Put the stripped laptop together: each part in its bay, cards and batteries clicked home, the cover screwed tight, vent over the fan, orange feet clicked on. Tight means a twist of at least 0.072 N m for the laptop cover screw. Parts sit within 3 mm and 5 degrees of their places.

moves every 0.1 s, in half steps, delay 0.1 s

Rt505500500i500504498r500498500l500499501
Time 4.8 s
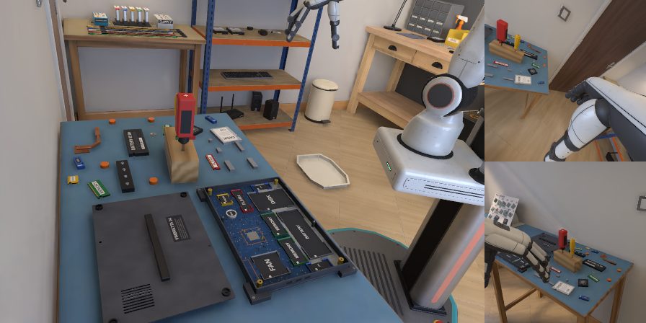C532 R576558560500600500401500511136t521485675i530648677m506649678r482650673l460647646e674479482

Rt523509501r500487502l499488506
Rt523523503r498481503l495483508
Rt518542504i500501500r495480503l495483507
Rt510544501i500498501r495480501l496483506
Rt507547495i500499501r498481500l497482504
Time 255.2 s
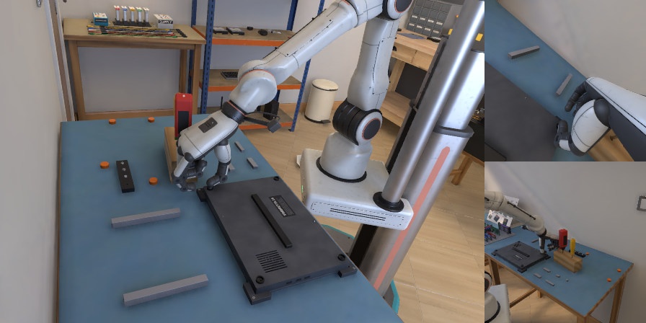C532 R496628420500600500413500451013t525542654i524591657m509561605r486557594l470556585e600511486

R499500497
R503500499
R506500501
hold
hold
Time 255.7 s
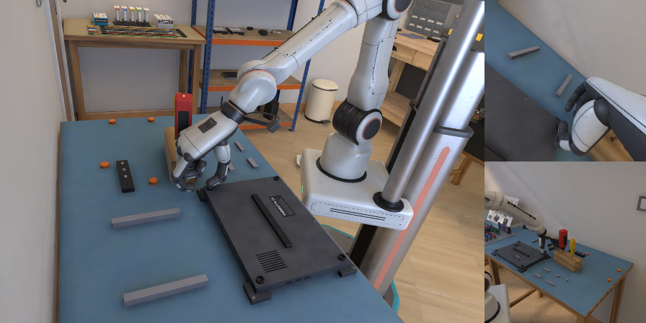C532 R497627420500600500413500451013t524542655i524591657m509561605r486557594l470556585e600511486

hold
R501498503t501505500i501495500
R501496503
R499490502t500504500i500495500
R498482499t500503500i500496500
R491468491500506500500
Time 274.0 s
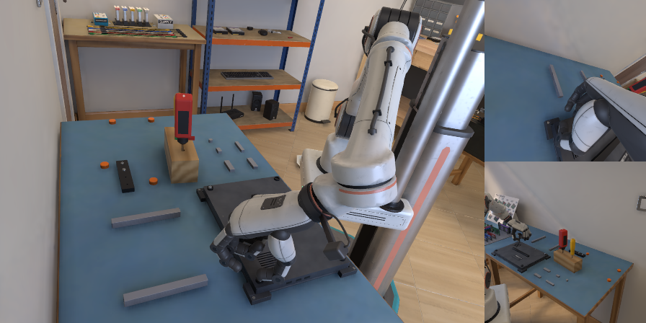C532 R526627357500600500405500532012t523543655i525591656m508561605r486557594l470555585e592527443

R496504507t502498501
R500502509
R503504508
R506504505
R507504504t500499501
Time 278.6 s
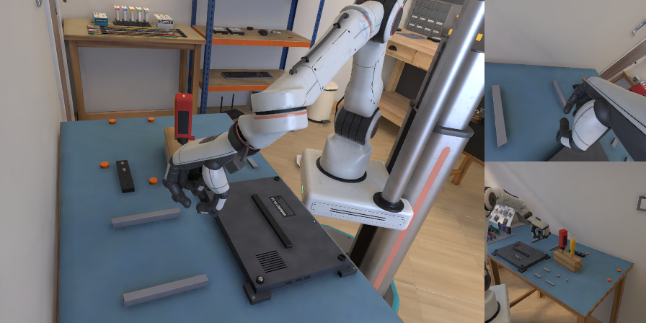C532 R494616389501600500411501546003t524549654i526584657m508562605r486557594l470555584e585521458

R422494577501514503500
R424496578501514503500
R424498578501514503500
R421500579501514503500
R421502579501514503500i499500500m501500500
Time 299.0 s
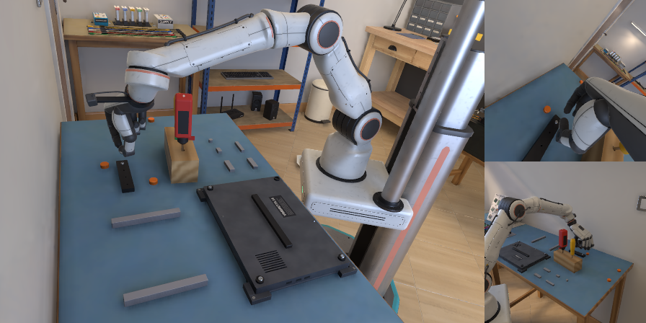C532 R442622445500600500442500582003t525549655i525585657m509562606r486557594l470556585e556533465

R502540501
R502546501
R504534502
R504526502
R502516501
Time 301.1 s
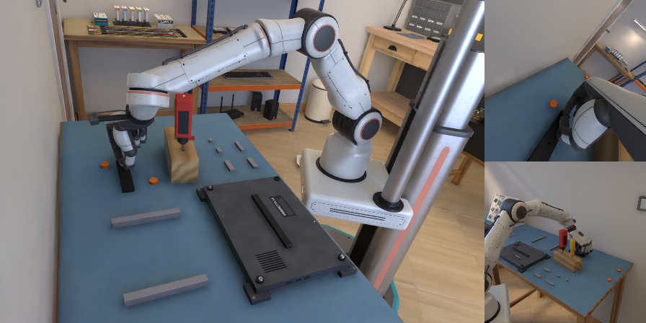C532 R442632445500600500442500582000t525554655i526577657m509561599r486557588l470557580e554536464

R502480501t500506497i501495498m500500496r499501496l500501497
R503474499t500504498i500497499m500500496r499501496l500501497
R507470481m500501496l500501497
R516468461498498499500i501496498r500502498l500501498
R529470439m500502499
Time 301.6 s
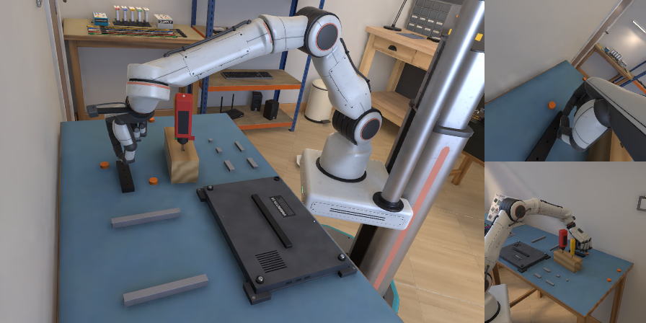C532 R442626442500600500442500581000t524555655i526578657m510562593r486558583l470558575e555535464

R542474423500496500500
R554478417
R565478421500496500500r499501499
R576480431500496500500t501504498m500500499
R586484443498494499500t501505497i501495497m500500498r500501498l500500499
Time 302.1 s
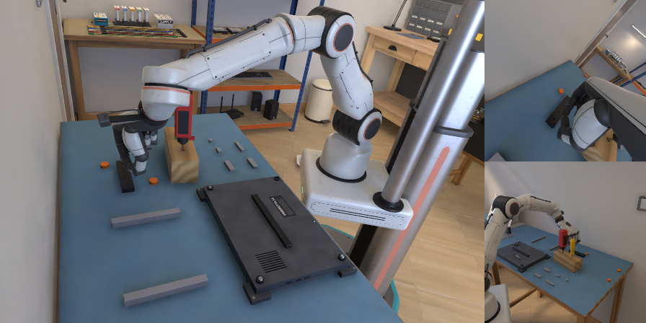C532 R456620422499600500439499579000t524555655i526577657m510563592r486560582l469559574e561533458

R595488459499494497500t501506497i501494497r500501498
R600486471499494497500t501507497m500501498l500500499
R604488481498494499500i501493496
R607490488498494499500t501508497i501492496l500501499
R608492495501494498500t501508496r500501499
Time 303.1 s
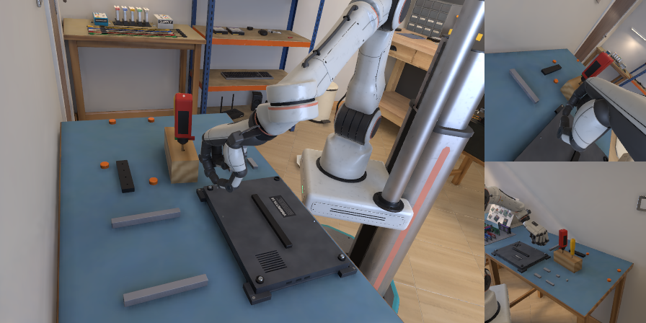C532 R510616410498600499431499573000t525555655i526577657m510564589r486561579l468560572e592515468

R606500503502496496500
R609500502500496496500
R607502501500496496500
R606504498499496497500
R602504494501496498500
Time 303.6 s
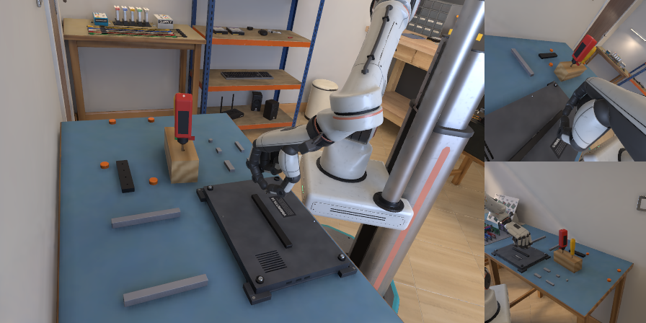C532 R539616410499600500428499570000t525555655i526577657m510564589r486561579l468560572e603512478

R596504493502496496500
R583506491
R563506492
R536504496
hold
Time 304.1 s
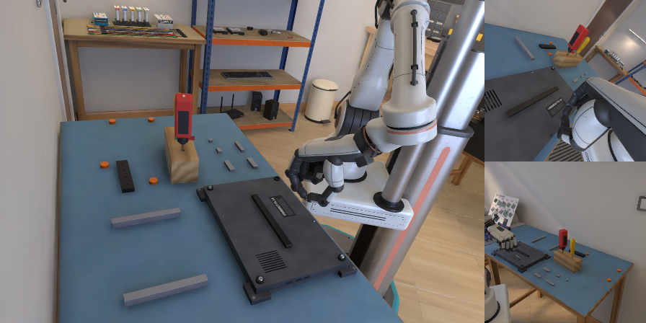C532 R561617407499600500427499568000t525555655i526577657m510564589r486561579l468560572e607511481

hold
Rt501506498i501494497
Rt501504498i501496497
R499498502498498499500m500499501r500499501l501499501
Ri501496498m500499502r500499502l501499502 B502497500
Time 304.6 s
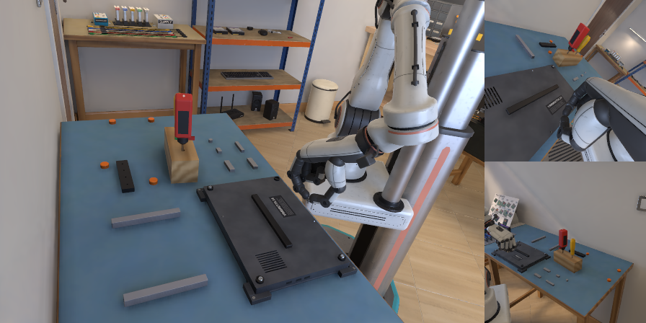C532 R561618407500600500427500568000t525555655i526577657m510564589r486561579l468560572e607511481

R501498503500500500500 B507487500
B514473500
R497498505m500500501 B520460500
Rt501505498i501495497l501500500 B524453501
Rt501504498i501496497 B525451501
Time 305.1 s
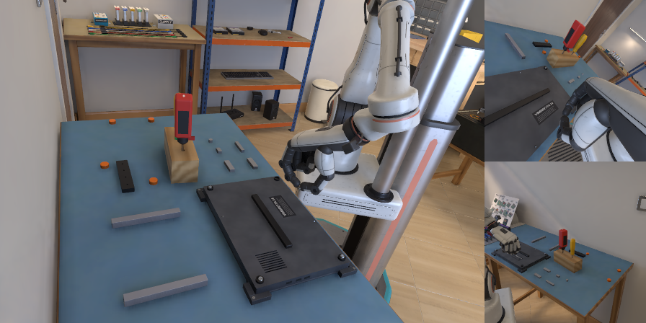C532 R556617421500600500426500568000t525555655i526577657m510563591r486560582l469559574e603511492

B524453500
Ri500496498 B520461500
B514473500
B507486500
Rr500500501l501499501
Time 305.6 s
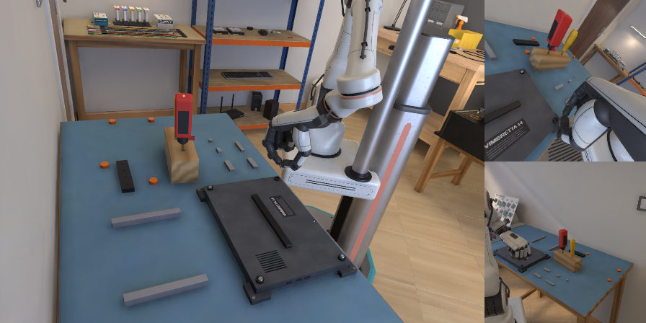C532 R547617443500600500426500568000t525555655i526577657m510563592r486560582l469559574e594511516

hold
hold
hold
Rt500504498m500500501
hold
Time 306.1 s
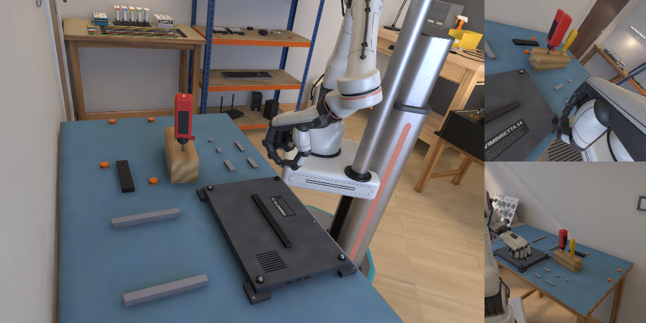C532 R548617442500600500426500568000t525555655i526577657m510563592r486560583l470558575e594511517

hold
R496514500
R495528497
R495532497
R496526500498500499500i501495498r499500499l500501499
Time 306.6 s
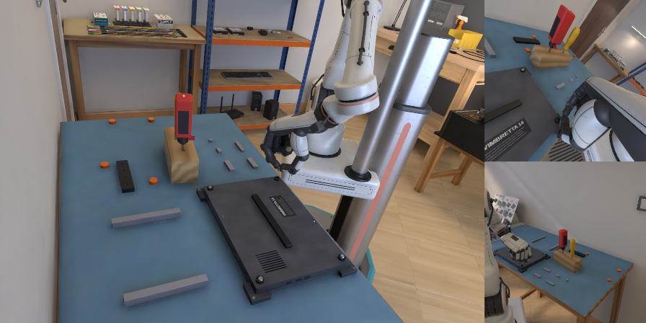C532 R547622442500600500426500568000t525555655i526577657m510563592r486560583l470558575e593511515

R497520501t501505497i501494497m500500498r499500498
R499516502t501504498i501496498
R502510501m500500499r500500499
R499506502m499500501
R499502502r500500501
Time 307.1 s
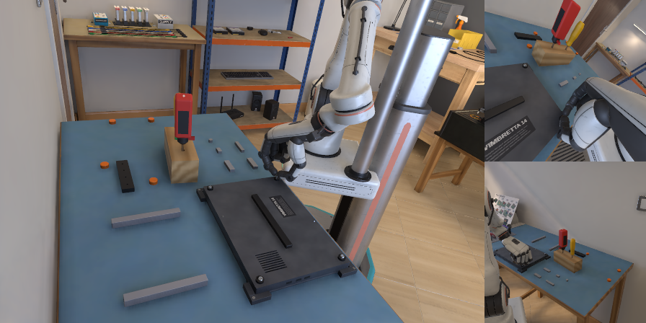C532 R547626442500600500426501567000t525555655i526577657m510563591r485560581l469559574e593512512

hold
hold
hold
hold
R499502502
hold
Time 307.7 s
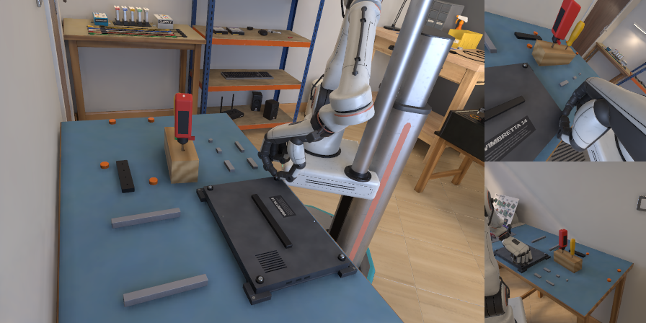C532 R546627442500600499426501568000t525555655i526577657m509563592r486560582l469559574e593512512

Rl501499501
Rt501505498i501495497r500500499l501500500
Rt501506498i501494497m500501499r500501498l500500499
Rt501507497i501493496m500501498l500501498
Rt501508497i501492496r500501498
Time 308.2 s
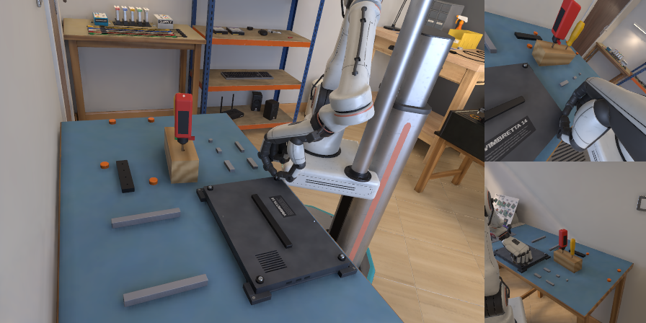C532 R546627442500600499426501568000t525555655i526577657m509564591r486560581l469559574e593512512

R499504502
Rm500500499
hold
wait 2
R501506503
hold
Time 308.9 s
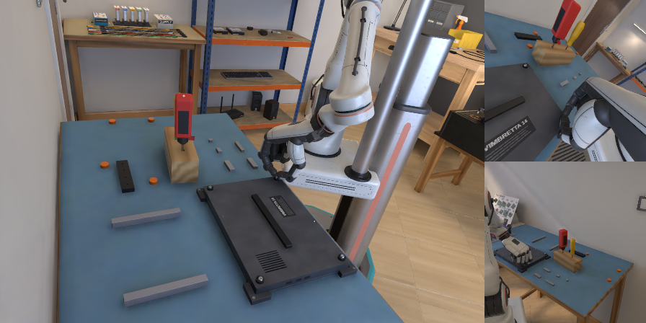C532 R546627442500600499426501568000t524555655i526577657m509564589r486561580l469559573e593512512

R499508502
hold
hold
hold
R500504504t501504498i501496498
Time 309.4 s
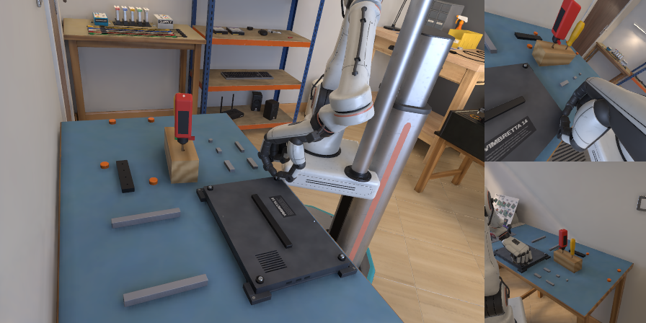C532 R546627441500600499426501568000t524555655i526577657m509564589r486561580l469559573e593512512

R500502504t500500501i500499500
Rt500499500i500501500
R499500502t500498500i500502500
R499498502t500497500i500503500
R499494502t500496500i499504500
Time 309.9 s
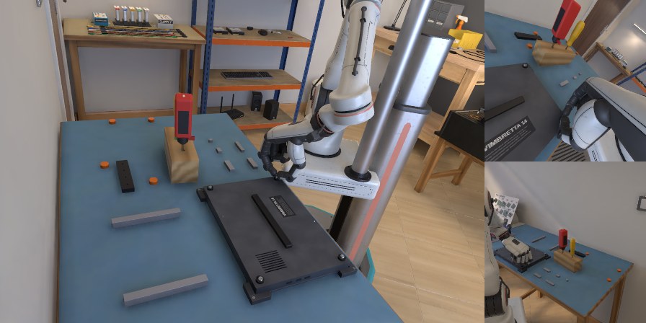C532 R546627442500600499426501568000t524554655i526578657m509564589r486561580l469559573e593512512

R501486503t500496500i499506500m500499506r500499502l501498503
R501478503m500499508r500497509l501497505
R499466502m500498506r500499507l501497508
R499458502m500497507r500499504l501499507
R500470500m500498506r500500503l501499505
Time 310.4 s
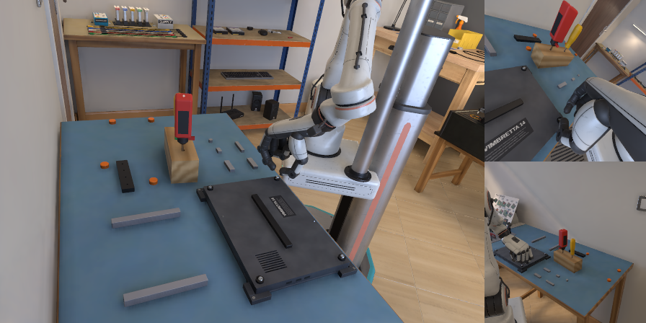C532 R546622442500600499426501568003t524549655i525585657m509562596r486558587l469556578e593511514

hold
Rm500500503r500500503l500500503
Rm500501503r500500503l500500502
R498500504t500497500i500502500r500500503
R493506510t500493500i499506499m500501502r500499502
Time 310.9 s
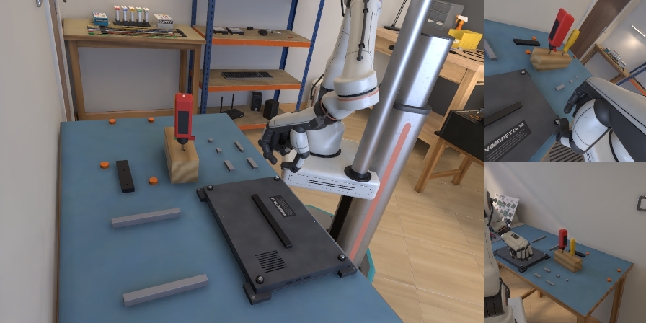C532 R546618442500600499426501568003t524549655i525585657m509560603r486558591l469555584e593511516

R485512517502500501500t500494500m500501502r500499502
R480522521
R481528519i500501500
R489526512
R497518505
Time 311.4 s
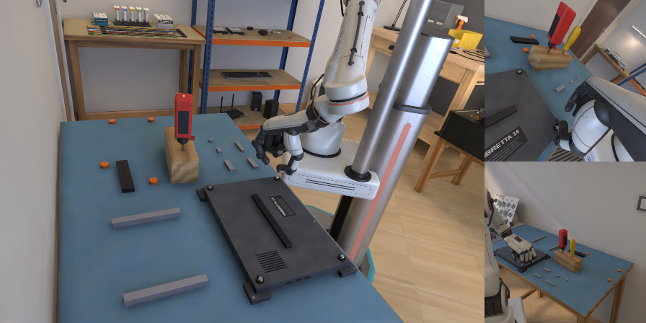C532 R543623445500600500426500568013t524542655i524591656m509561605r486557594l469555584e593511516

R501512503
R501508503
R499508502
R499508502
R498506504
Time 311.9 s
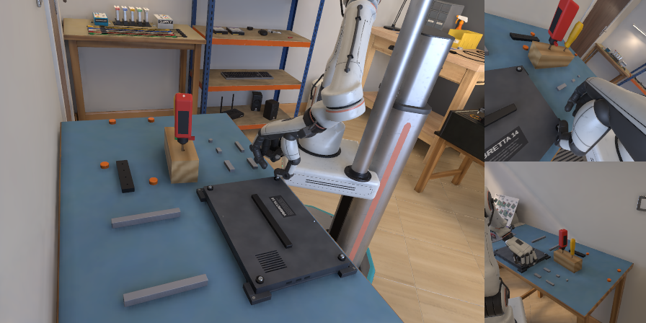C532 R542626446500600500426500568011t524544654i525591656m509561605r486557594l470555584e593511514

R499504506t500497502
R498504504
R497504501t500496502
R499504497
R501504498t500496503
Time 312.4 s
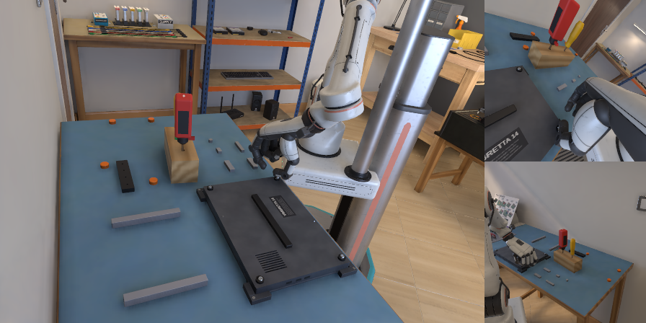C532 R542627446500600500426500567011t524544653i525591656m509561605r486557594l470555584e593511514

R504504500
R506504501
R507504504t500495503
R506506505
R503506508t500493504
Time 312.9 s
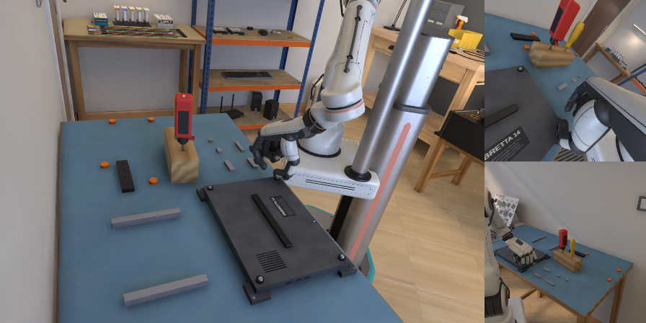C532 R542627445500600500426500568010t525545653i525591656m509561605r486557594l470555584e593511514

R500506509
Rt499493504
R497506505
R496506503t498495503
R497508501
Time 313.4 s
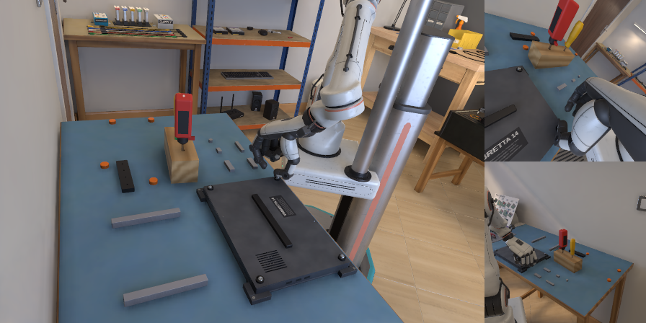C532 R542626446500600499426501568014t525542655i525591656m509561605r486557594l470555584e593511515

R502508501
R505508503
R505508503
hold
Rt499496503
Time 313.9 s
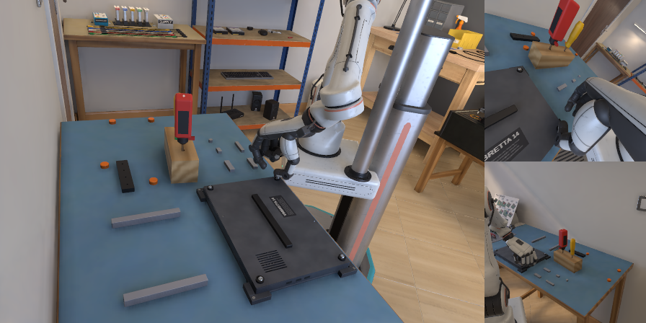C532 R542626446500600499426501568013t524542655i525591656m509561605r486557594l470555584e593511515

hold
Rt500500501i500498500
R503500504t500503500i500495500
R503492504t500504500
R501482503i501495500
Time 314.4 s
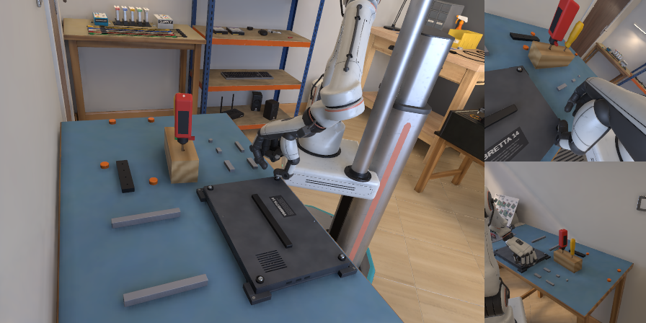C532 R542626446501600500426500568010t525544655i525589657m509561605r486557594l470555584e593511515

R503474499t500503500
R516468486t500502500
R527466473498500499500t500499499
R522476480t500502498i500496498m500500498r500500498l501500498
R507492495t500500499i500499500m500501500r499500500l501500500
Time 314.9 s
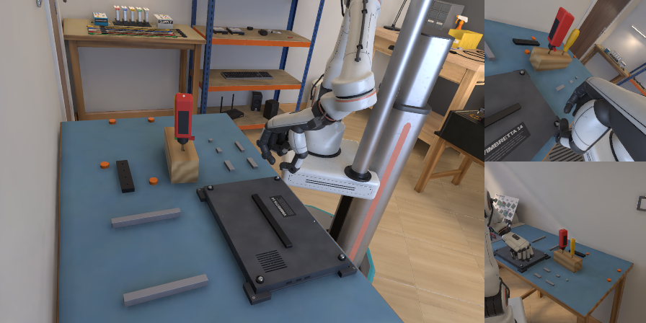C532 R546619442500600499426500568005t524547654i526585656m509561605r486557594l470555584e593511516

Rt500503499i500497499m500500499r500500499l500500499
Rt500501501i500501501m500500501r500500501l500500501
R498500504t500497501i499505500r500500501
R493506510t500493501i499508500
R485514517502500501500i499507500
R483522520
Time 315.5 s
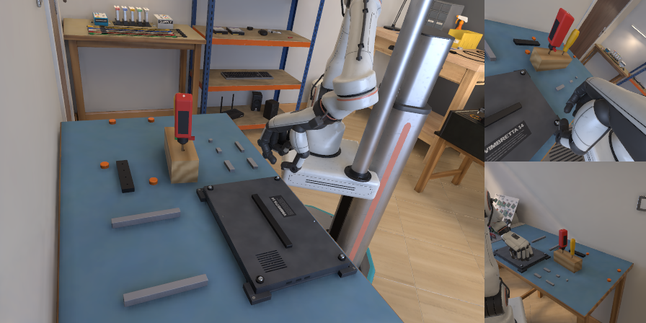C532 R546619442500600500426501568007t524546654i525588656m509561605r486557594l470555584e593511516

R483528520t500499500
R489524512
R497518505
R499512502
R499510502
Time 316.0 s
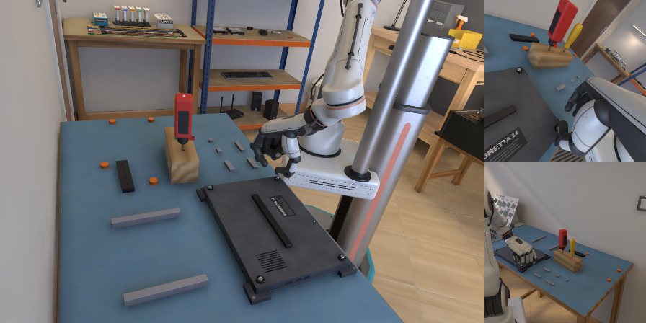C532 R542625446500600500426500568013t524542654i525591656m509561605r486557594l470555584e593511515

R499508502
R501508503
R500506504
R499506506t500499502
R497506505
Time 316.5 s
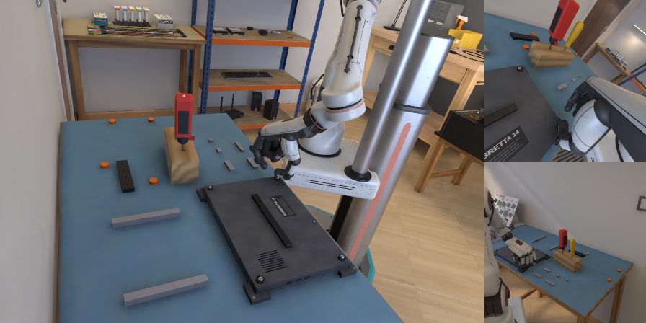C532 R542627446500600500426500567012t524543653i525591656m509561605r486557594l470555584e593511514

R496504503
R498504499t500498503
R501506498
R504504500t501497503
R506504501t501495503
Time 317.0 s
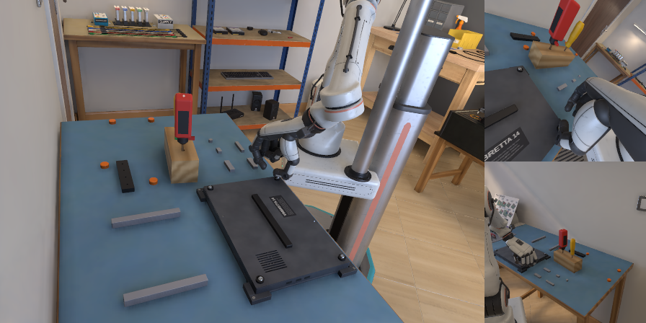C532 R542627446500600500426500568010t524545653i525591656m509561605r486557594l470555584e593511514

R505506503
R504506505t500493503
R504506506
R503506508t499492504
R501506507
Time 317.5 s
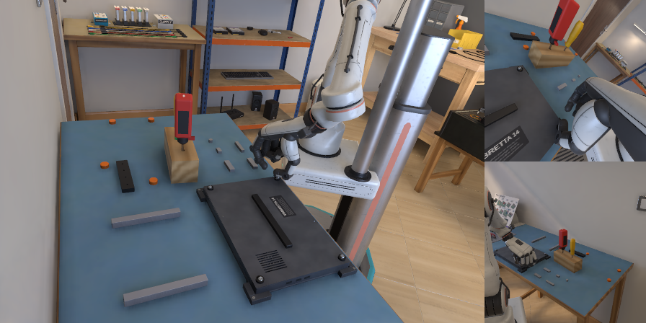C532 R542627446500600500426500568010t526545654i525591656m509561605r486557594l470555584e593511515

R497506505t498492504
R496506503
R500506500t498493503
Rt498494503
R506508501
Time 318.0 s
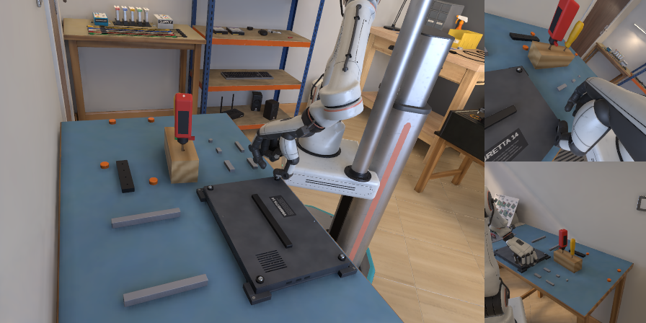C532 R542626446501600500426501568013t525542655i525591656m509561605r486557594l470555584e593511515

hold
hold
hold
hold
R501508507
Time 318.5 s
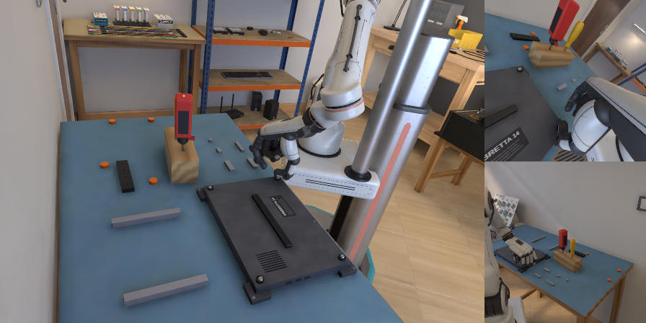C532 R542626446500600499426501568013t524542654i525591656m509561605r486557594l470555584e593511515

R502508510
R504508509
R508508506
R508508502
R507508499
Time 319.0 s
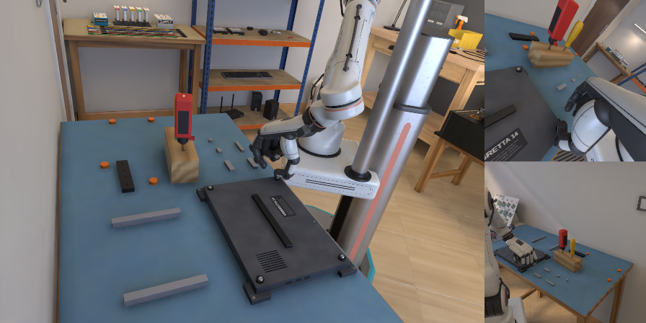C532 R542626446500600499426501568014t526541655i525591656m509561605r486557594l470555584e593511515

R504508497
R499508497t498495503
R498508499t499495504
R496508500
R495508504
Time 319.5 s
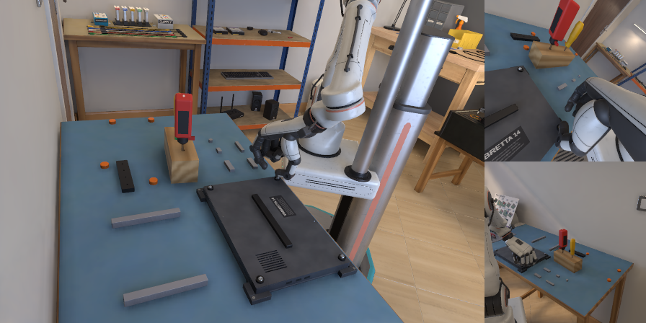C532 R542626445500600499426501568013t522542654i525591656m509561605r486557594l470555584e593511514

R495508509t502496503
R499508511t503496503
R504510509t503498503
R507510508
R506510505
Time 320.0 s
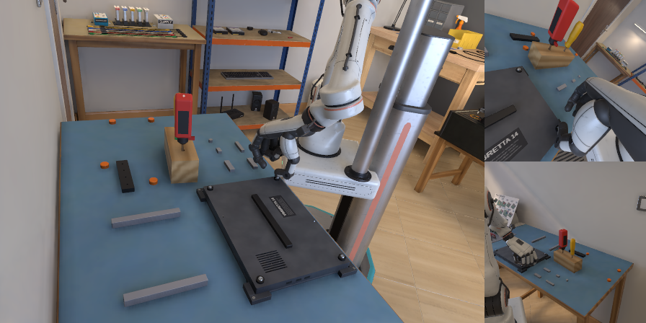C532 R542626446500600499426501567015t524540655i525591656m509561605r486557594l470555584e593511515

R504510502t501498502
R500510500t500498502
R498510499
Rt500498502
hold
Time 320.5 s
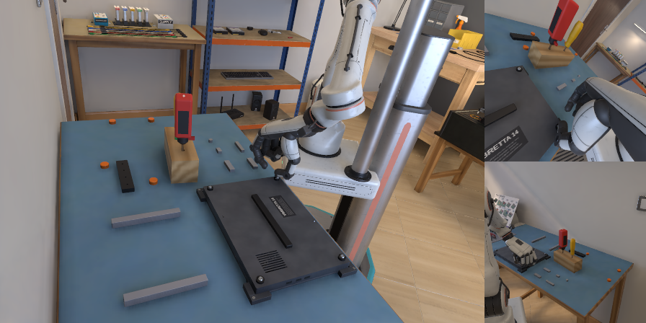C532 R542626446500600499426501567013t525542655i525591656m509561605r486557594l470555584e593511515

hold
R500502504t500500501i500498500
R500492504t500503500i500496500
R501484503t500504499i500495500
R503474499t500505499i501495500
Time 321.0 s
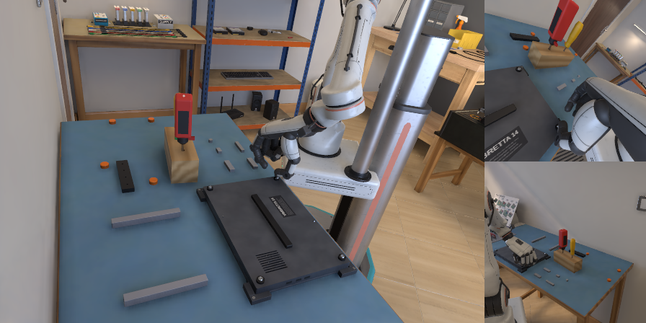C532 R542626446500600500426500568012t525543656i525590656m509561605r486557594l470555584e593511515

R516468486
R527466473498500499500t500502500i500498500
R520478479t500498500
Rt500500499i500497499m500500499r500500499l501500499
R501500503t500501500i500499500m500500501r500500501l501500500
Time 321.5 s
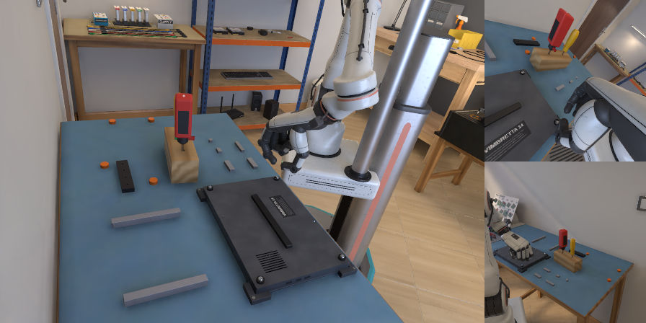C532 R546618442500600499426500568005t525547655i525585656m509561605r486557594l470555584e593511516

Ri500499499m500501500r500500499
R498502504t500503499i500498499m500501500l500500499
R487514507t500500499i500500499l500500499
R477524510502500501500t500496500i500504501r500500501l500501500
R484524501t500494501i499507501m499500501r500500501l500500501
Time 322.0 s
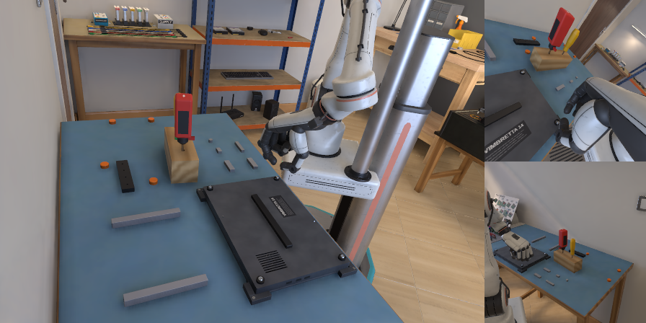C532 R545620442500600500426501568002t525549654i526583655m509562604r486557593l470555584e593511515

R498516486t500494501i499507501
R504514484i499504500
R502518492
R501518498
R501516503
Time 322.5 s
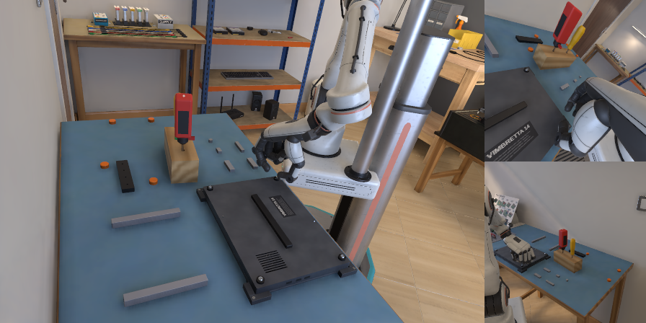C532 R544625440500600501426500568013t525542655i525591656m508562605r486557594l469555584e592512510

R500510504
R499504506
R497500505
R497500505
hold
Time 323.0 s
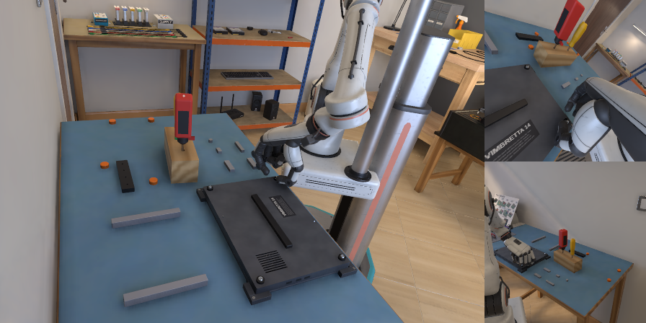C532 R544628441500600500426500568014t525542655i525591656m508562605r486557594l469555584e592512509

R500498504
R499498506
R499498506
hold
Rt500501500
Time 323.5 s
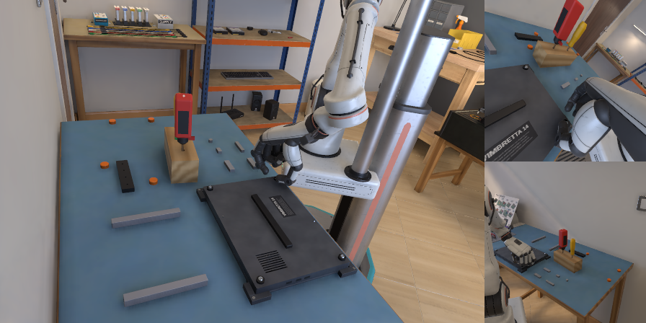C532 R543628442500600500426500568014t525542655i525591656m508562605r486557594l469555584e592512510

R500496500
R501490498
R500482500
R499476502
R501482503
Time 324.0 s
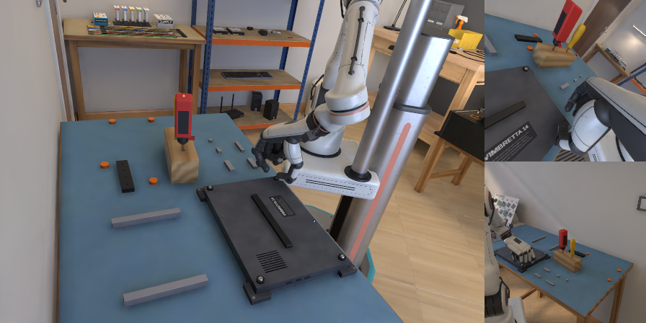C532 R543625441500600500426500568013t525542655i525591656m508562605r486557594l469555584e592512511

hold
R499498502
hold
R501496503t500502500i500497500
R512480504498500499500t500505500i501495500
